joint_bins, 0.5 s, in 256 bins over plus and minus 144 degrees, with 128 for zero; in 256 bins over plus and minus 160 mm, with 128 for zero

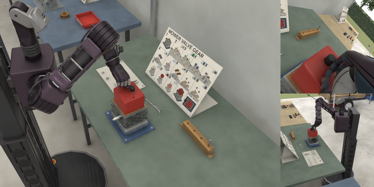R joints 133 -3 -127 116 108 -79 160, 392 -12 208, 1 0 -100, 45 -89 1, 2, tips 14 28 90, 15 48 92, 5 38 53, -9 35 47, -18 36 43. Torso joints 653. Base. Camera 209 -927 1080, 20 68 -70, 96 -27 1

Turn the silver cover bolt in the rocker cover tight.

129 122 120 116 150 128 137 10 126 121 131 127 136 132 128 128 128 128 128 128 128 128 128 128 128 128 128
